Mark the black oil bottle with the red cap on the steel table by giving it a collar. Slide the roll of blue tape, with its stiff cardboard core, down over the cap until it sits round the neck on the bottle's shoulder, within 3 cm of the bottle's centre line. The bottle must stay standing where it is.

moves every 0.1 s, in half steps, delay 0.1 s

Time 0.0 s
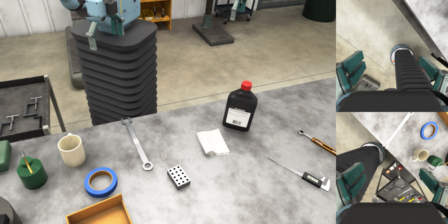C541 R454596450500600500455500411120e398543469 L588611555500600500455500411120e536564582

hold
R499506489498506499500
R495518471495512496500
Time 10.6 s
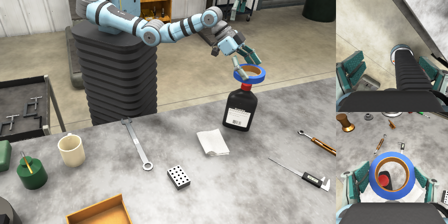C541 R582619451566566463451499413099e493605493 L588611555500600500455500411120e536565581

R509504518501492498500
R501502506
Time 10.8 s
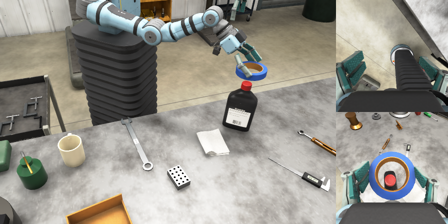C541 R583620453567565465454500411099e493606494 L588611555500600500455500411120e536565581

hold
hold
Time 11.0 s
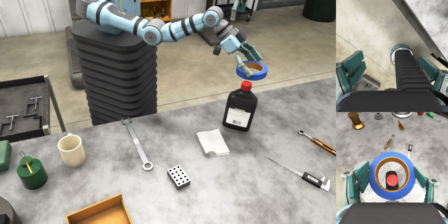C541 R583620453567566466455500411099e493606494 L588611554500600500455500411120e536565581

R500498500
hold
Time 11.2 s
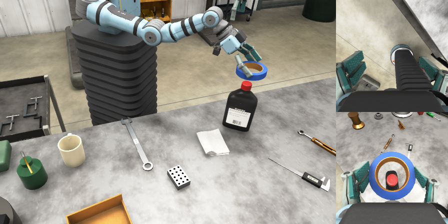C541 R583620453567566466455500411099e493606494 L588611554500600500455500411120e536565581

R497516500502500504500
R492550504506500512500
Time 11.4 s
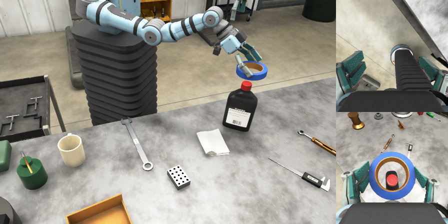C541 R583621453567567466455500411099e493606494 L588611555500600500455500411120e536565581

R490570502506500512500
R494566501
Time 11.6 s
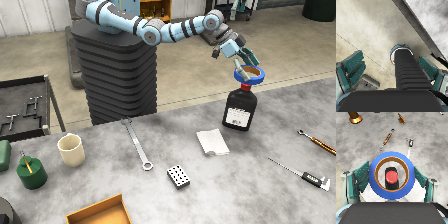C541 R582631454563571468455500411099e493607494 L588611555500600500455500411120e536565581

R497556500500500503500
R499550502
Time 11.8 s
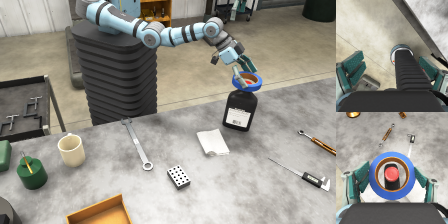C541 R582635453562571468455499411099e492610494 L588611554500600500455500411120e536565581

R499542502
R499532502
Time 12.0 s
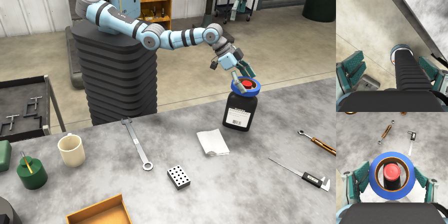C541 R582640454562571468454499411099e492612494 L588611554500600500455500411120e536565581

R499524502
R500514500
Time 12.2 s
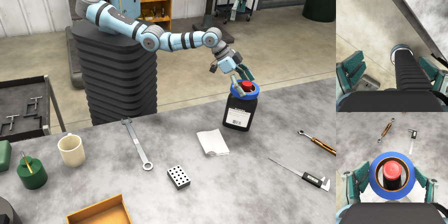C541 R582643454562571468454499411099e491613494 L588611555500600500455500411120e536565581

R500508500
hold
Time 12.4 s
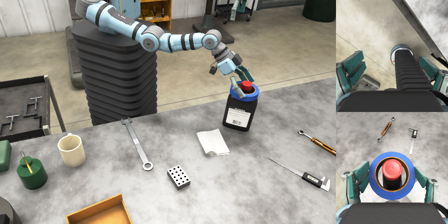C541 R582644454562571468455499411099e491613494 L588611555500600500455500411120e536565581

hold
hold
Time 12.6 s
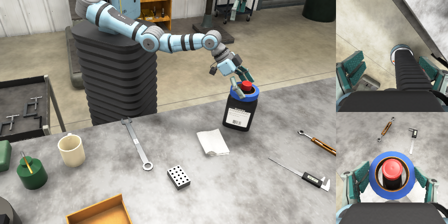C541 R582644454562571468455499411099e491613494 L588611555500600500455500411120e536565581

R497498500500500500521
hold
hold
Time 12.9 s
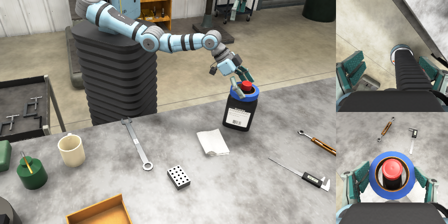C541 R582644454562571468455499411105e491614494 L588611555500600500455500411120e536565581

R500500500
hold
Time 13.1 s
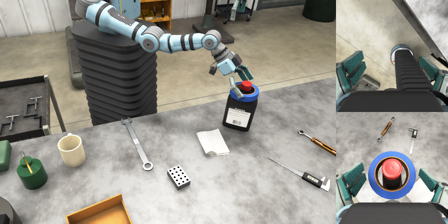C541 R582644454562571468455499411120e491614494 L588611555500600500455500411120e536565581

hold
R499492502
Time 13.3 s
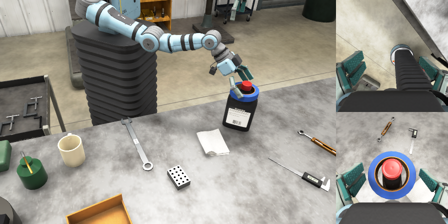C541 R582644454562571468455499411120e491613494 L588611555500600500455500411120e536565581

R496480502
R491462505
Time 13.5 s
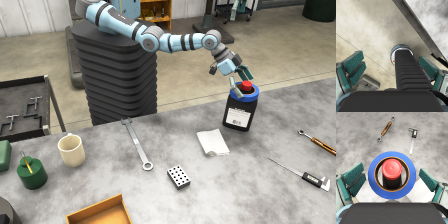C541 R582643454562571468455499411120e491614494 L588611555500600500455500411120e536565581

R481444511
R472432516
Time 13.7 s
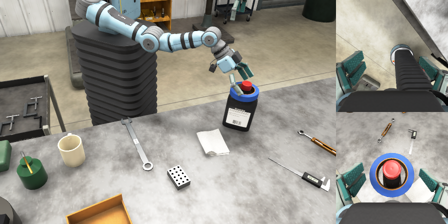C541 R580636455563571468455499411120e491615495 L588611555500600500455500411120e536565581

R464426520
R460428521502500501500
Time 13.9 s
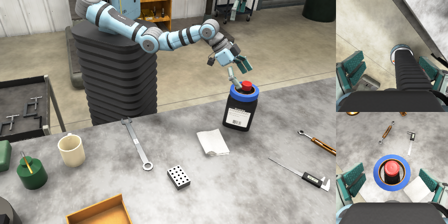C541 R577631456563571468455499411120e491616496 L588611555500600500455500411120e536565581

R464442520
R472460516
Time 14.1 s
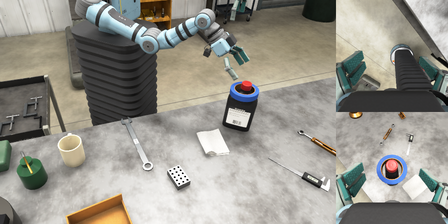C541 R572622459563571468455500411120e491616496 L588611555500600500455500411120e536565581

R478472511
R488486506
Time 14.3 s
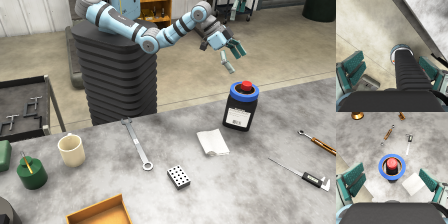C541 R569619460563571468455500411120e491616497 L588611555500600500455500411120e536565581

hold
hold
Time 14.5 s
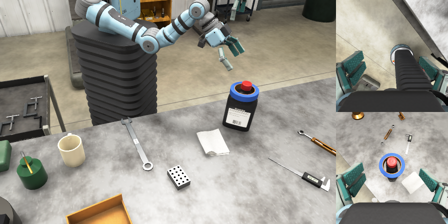C541 R568618460563571468455500411120e491616497 L588611555500600500455500411120e536565581

hold
hold
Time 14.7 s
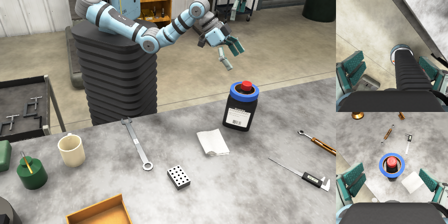C541 R569618460562571468455500411120e491616497 L588611555500600500455500411120e536565581

hold
hold
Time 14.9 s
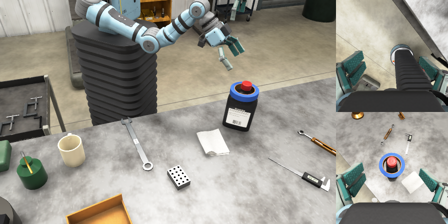C541 R569618460562571468455500411120e491616497 L588611555500600500455500411120e536565581

hold
hold
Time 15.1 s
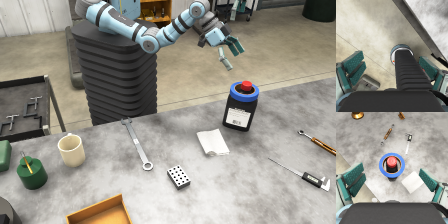C541 R569618460562571468455500411120e491616497 L588611555500600500454500411120e536565581

hold
hold
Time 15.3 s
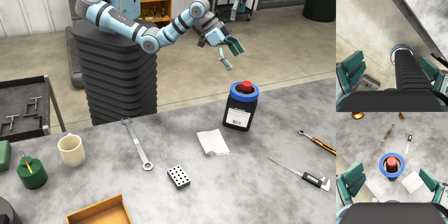C541 R569618460562571468455500411120e491616497 L588611555500600500455500411120e536565581

done
